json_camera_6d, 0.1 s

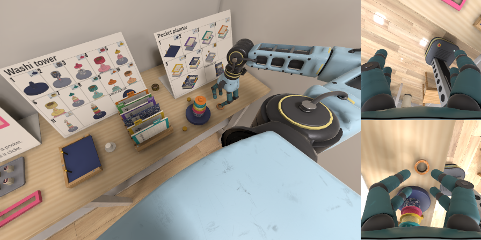R 192 -100 628, 0 52 85, 59 69 -42, 34, tips 19 -25 131, 19 25 131, -19 25 131, -19 -25 131. L -470 314 169, 0 52 85, 50 -74 45, 112, tips 19 66 131, 19 -66 131, -19 -66 131, -19 66 131. Base. Head -40 59. Camera 557, 0 -52 -85
{"right": {"position": [0.192, -0.100, 0.628], "rotation": [0.809, -0.501, 0.309, 0.588, 0.691, -0.421], "gripper": 0.034, "thumb": [0.019, -0.025, 0.131], "index": [0.019, 0.025, 0.131], "middle": [-0.019, 0.025, 0.131], "ring": [-0.019, -0.025, 0.131]}, "left": {"position": [-0.470, 0.314, 0.169], "rotation": [-0.866, -0.426, 0.262, 0.500, -0.737, 0.455], "gripper": 0.112, "thumb": [0.019, 0.066, 0.131], "index": [0.019, -0.066, 0.131], "middle": [-0.019, -0.066, 0.131], "ring": [-0.019, 0.066, 0.131]}, "base": [0.000, 0.000, 0.000], "head": [-0.698, 1.024]}

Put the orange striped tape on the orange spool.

{"right": {"position": [0.201, -0.084, 0.659], "rotation": [0.787, -0.527, 0.321, 0.617, 0.675, -0.405], "gripper": 0.034, "thumb": [0.019, -0.026, 0.131], "index": [0.019, 0.026, 0.130], "middle": [-0.019, 0.024, 0.130], "ring": [-0.019, -0.025, 0.131]}, "left": {"position": [-0.470, 0.314, 0.169], "rotation": [-0.866, -0.426, 0.263, 0.500, -0.736, 0.455], "gripper": 0.112, "thumb": [0.019, 0.066, 0.131], "index": [0.019, -0.066, 0.131], "middle": [-0.019, -0.066, 0.131], "ring": [-0.019, 0.066, 0.131]}, "base": [0.000, 0.000, 0.000], "head": [-0.698, 1.024]}
